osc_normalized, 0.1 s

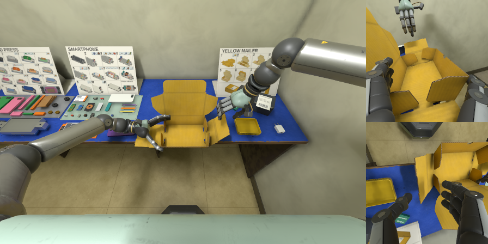R 539 -207 170, 7 29 -96, -3 96 29, 61, tips 0 -41 145, 23 39 147, 0 38 147, -23 39 147. L 506 88 78, -11 -99 -8, -95 13 -29, 126, tips 0 88 136, 23 -76 145, 0 -78 144, -23 -81 142. Base. Head 0 52. Camera 129 0 643, 61 0 -79, 0 -100 0

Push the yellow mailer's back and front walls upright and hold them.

[-0.001, -0.140, -0.032, 0.023, 0.001, -0.003, 0.01, 0.000, 0.000, 0.000, 0.000, 0.000, 0.000, 0.000, 0.000, 0.000, 0.000, 0.000, 0.000, 0.004, 0.002, 0.001, 0.000, 0.000, 0.000, -1.00, 0.000, 0.000, 0.000, 0.000, 0.013, 0.003, 0.000, 0.000, 0.000, 0.000, 0.012, -0.001, 0.000, 0.000, 0.000, 0.000, 0.000]
